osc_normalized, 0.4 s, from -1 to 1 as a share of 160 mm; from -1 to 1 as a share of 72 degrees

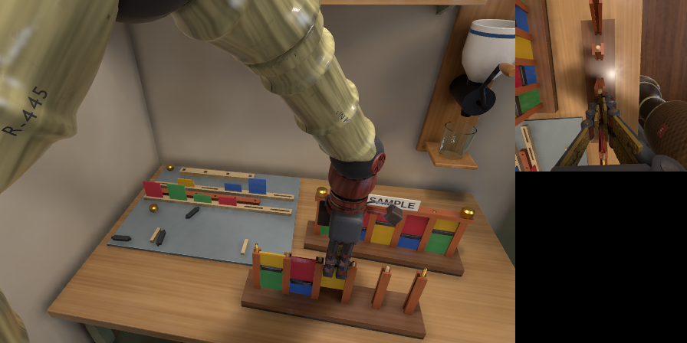R 536 -61 950, 0 0 -100, -87 -49 0, 4. Base. Camera 119 -228 1490, 61 55 -57, 66 -75 -2

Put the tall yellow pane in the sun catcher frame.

[0.000, -0.003, -0.202, 0.000, 0.000, 0.000, 1.00, 0.000, 0.000, 0.000]
